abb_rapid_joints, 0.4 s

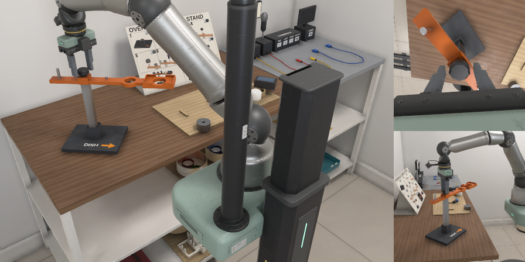R joints -43 36 -36 72 21 78 172, 592 218 285, 0 0 -100, 27 -96 0, 52. Torso joints 491. Base. Camera -552 616 809, 66 -50 -56, -61 -79 -1
MoveAbsJ [-42.9,36.2,-35.7,72.4,20.9,77.6,172.5], vmax, fine, tool0;
g_MoveTo 51.6;
Set_torso [491.3];
Set_base [0.0,0.0,0.0];

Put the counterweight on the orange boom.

MoveAbsJ [-42.6,32.0,-36.2,70.2,18.2,83.2,160.6], vmax, fine, tool0;
g_MoveTo 73.6;
Set_base [0.0,0.2,0.0];
